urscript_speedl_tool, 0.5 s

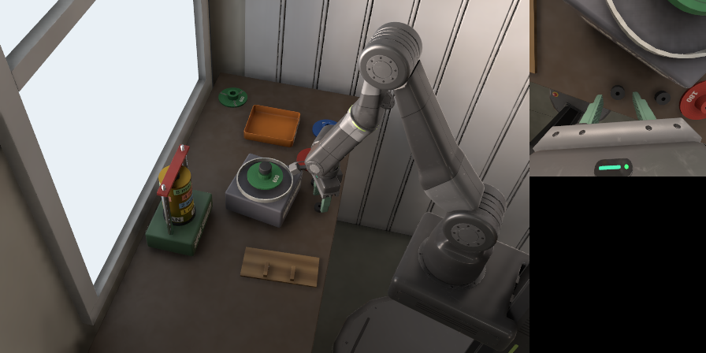R 199 1205 984, 0 100 0, -26 0 97, 53. Camera 1250, 2 75 66, 100 -3 0

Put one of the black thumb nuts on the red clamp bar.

speedl(in_tool([0.001, 0.000, 0.049, 0.00, 0.00, 0.00]), a=5)
rq_move(132)
